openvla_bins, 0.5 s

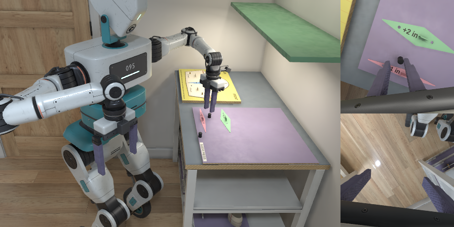R -169 150 978, -3 86 51, 62 -38 69, 128. L 196 -28 1518, -3 86 50, 56 43 -71, 33. Base. Camera 795, 3 -86 -51

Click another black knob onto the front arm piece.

128 128 128 128 128 128 255 131 149 135 128 128 128 66 128 128 128
